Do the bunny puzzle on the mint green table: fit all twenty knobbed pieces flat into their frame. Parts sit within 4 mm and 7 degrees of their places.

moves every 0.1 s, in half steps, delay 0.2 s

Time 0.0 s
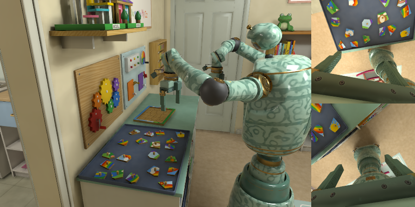C520 R588599570500600500561500580110e629533629 L517588492500600500561500579110e548552429

hold
R507494509502500502500
R514488523502500504500
R526478542504500506500 L502498500
R537468561507500509500
R546460574509500511500
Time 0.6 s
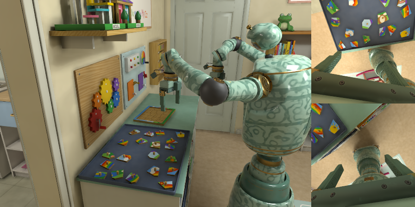C520 R590597574498600501561500580110e632532631 L517589492500600500561500579110e548552429

R551458582511500513500
R551456586511500513500e604496544
R551456586511500513500
R553456586511500513500
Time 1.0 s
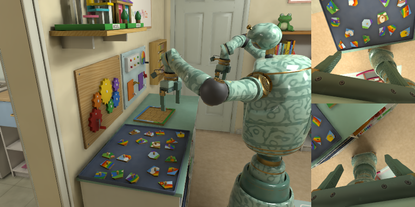C520 R600589590488599508560501580110e650528640 L517589492500600500561500579110e548552429

R553454588511500511500
R551454586511502511500
R551456586513502513500
R551454588513500513500
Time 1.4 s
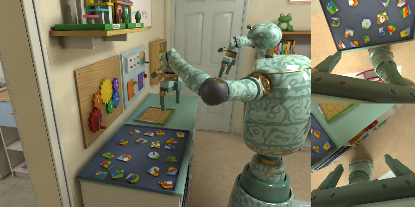C520 R611579609478596515560501580110e675530647 L517588492500600500561500579110e548552429

R553454588511500513500
R553456586511500511500
R551454586511500511500
R549454584511502513500
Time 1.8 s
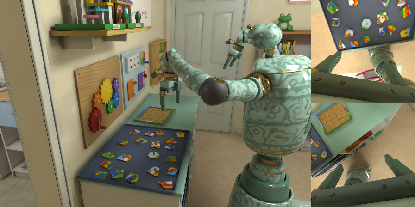C520 R624568631467591524560501580110e703542648 L517588492500600500561500579110e548552429

R549456584511502513500
R544462575511500511500
R537466563509500509500
R528474548507502507500
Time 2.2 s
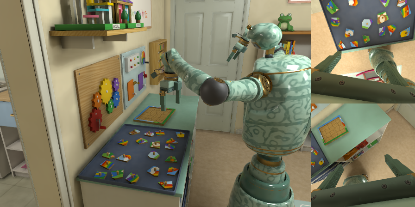C520 R633560647459586530560501580110e714550646 L517588492500600500561500579110e548552429

R521482532506502503500
R512490519504500502500
hold
hold
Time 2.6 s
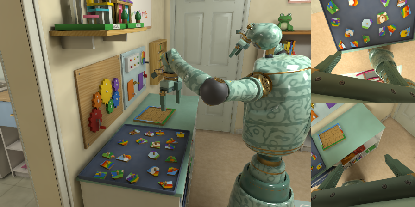C520 R639555656455583534560500580110e719555644 L517588492500600500561500579110e548552429

hold
hold
L487498511504502506460
L470498525507506509460e491500509
L451500540509508513460e482496522
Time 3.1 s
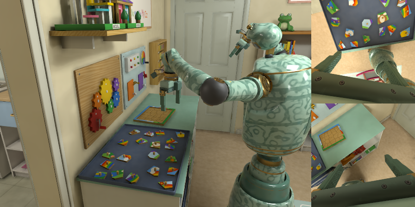C520 R639555656455583534560500580110e719555644 L517589492500600500561500579110e548552429

R500498500 L436500553511508515460e477486532
L427498562513510515460
L419498567515510515485
L417498569515510517500
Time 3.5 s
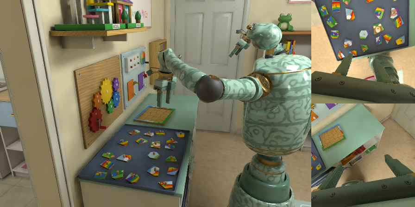C520 R638554656455583534560500580110e719555644 L505588503490599508566501575030e543548436

L415498569515510517500
L415498567515510517500
L415498567515510515500
L415498567515508515500
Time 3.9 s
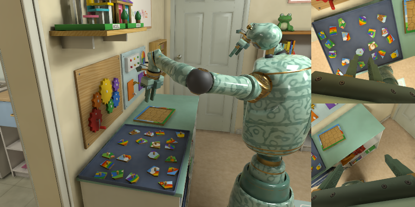C520 R638554656455583534560500580110e719555644 L489589517482597518571500570025e538546445

L417500567515508517500
L421508565517510517500e479508562
L427516560515510515500
L440520551511506511500
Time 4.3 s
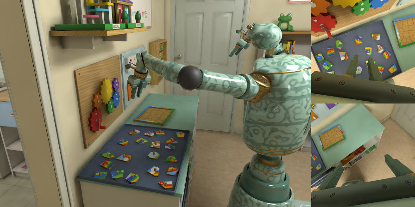C520 R639554656455583534560500580110e719555644 L469589534474591532577500564025e531547463

L455522540
L470520527
L483518515
L493508507
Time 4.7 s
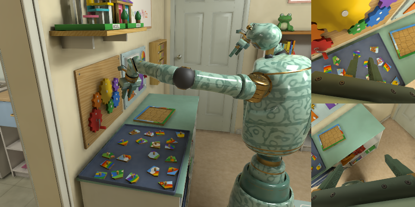C520 R638554656455583534560500580110e719555644 L458594544471587539580500560025e528551474

hold
hold
hold
hold
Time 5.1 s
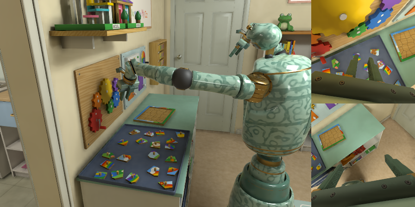C520 R638554656455583534560500580110e719555644 L456597546470587539579500561025e528552477

hold
hold
hold
L500498498
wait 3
R500502500 L502502500
R500512500e496514502 L500512502e496526496
R500526500e493530507 L500526502e492550495
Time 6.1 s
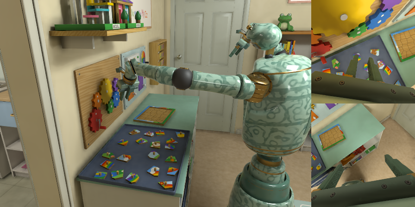C520 R638554656455583534560500580110e719555644 L456596546470587539579500561025e528552477

R498536502e491544509 L498542500e487564491
R498546502e491550509 L498546500e487568491
R500554500e495556506 L500556500e487574491
R500554500500500498500e496552504 L500554500500500500500e487568491
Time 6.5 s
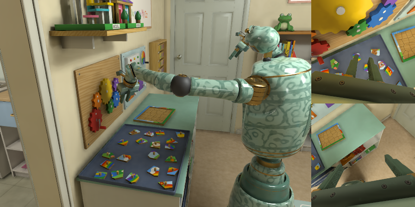C520 R638561657455583534560500580110e718565645 L455604546470587539579500561025e525565476

R500546500e493548507 L502546500e487562493
R500542500e493548507 L500544500e489560493
R500542500e494548504 L500542500e490556495
R500542500e494546504 L502540500e490554495
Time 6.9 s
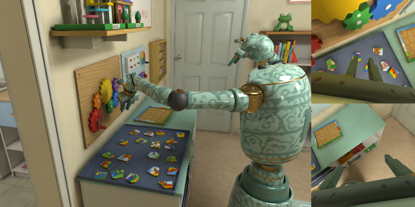C520 R638572657456583534560500580110e717573646 L455614546470587539579500561025e523577474

R502540500e494546504 L502540500e490554495
R502538500e494544504 L500538500e490552495
R500538498e496542504 L500538498e490552495
R500534498e496538504 L502532500e490546495
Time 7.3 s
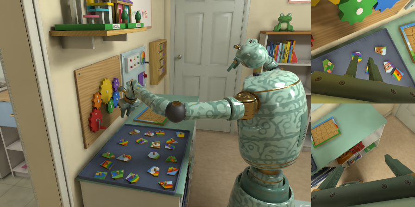C520 R638581657456583534560500580110e716584647 L455624546470587539579500561025e521589472

R502532498e498536502 L502532500e490546495
R504532500e500536500 L502530500e490546495
R502534498e502536498 L502532500e490550495
R502530498500500502500e496538502 L502528498e490552495
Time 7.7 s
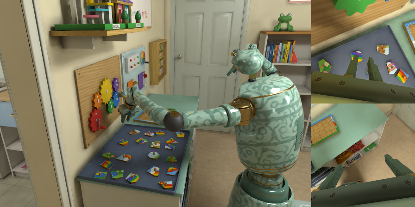C520 R638589657456583534560500580110e715592648 L455632546470587539579500561025e519600471

R504520498e496530502 L502518498e492542497
R506506498e506508496 L502502500e496524500
Re507494491 L502494498500500502500
R502498498
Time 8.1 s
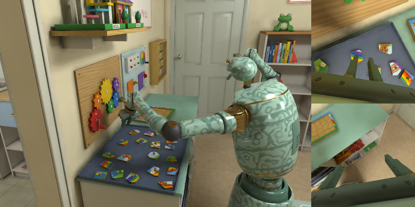C520 R638596657455583534560500580110e715600648 L455638546470587539579500561025e517610470

L500504500
hold
hold
B501498503
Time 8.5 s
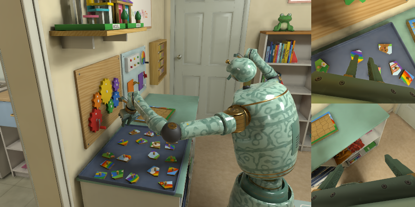C520 R639596657455583534560500580110e716600647 L455637546470587539579500561025e517611470

B505494509
B509489516
B512484522
B515479528
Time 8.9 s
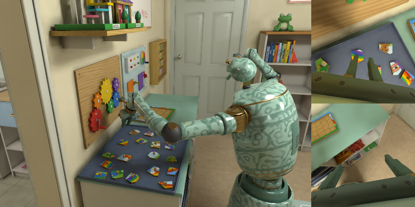C520 R636595658454582533559500581110e712600652 L455637544469587539578500562025e518611470

L502498500 B518476534
B520473538
B522471541
B523470543
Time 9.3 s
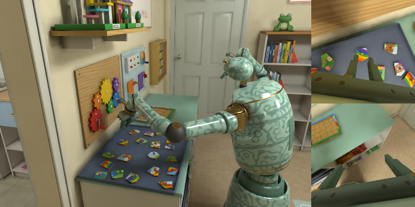C520 R625596666452583529552500585110e703600664 L454637538466587536573500568025e522611469

B524469544
B524469544
B523470542
B521473538
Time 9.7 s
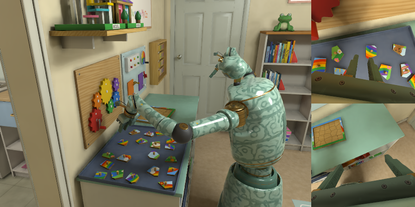C520 R603596679448583522539500592110e677600691 L452637527461587531562500578025e531611468

B518476534
B516479530
B513483524
B509488517
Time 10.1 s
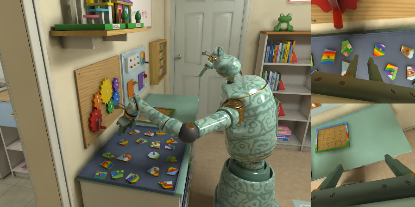C520 R586596686446583516529500596110e662600703 L452638519458587526554500584025e535611469

B505493510
hold
hold
L489500490
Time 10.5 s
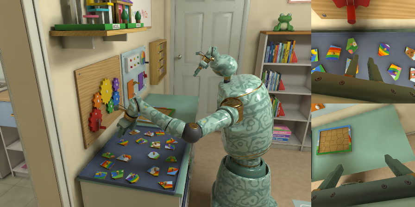C520 R577596689445583513524500597110e652600710 L452638515457587524549500587025e538611469

L473506480
L461522470
L458538461
L459548472
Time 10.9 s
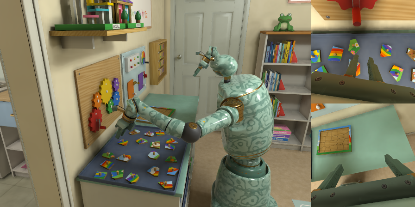C520 R577596688445583513524500597110e652600710 L449638512457587524549500587025e537611471

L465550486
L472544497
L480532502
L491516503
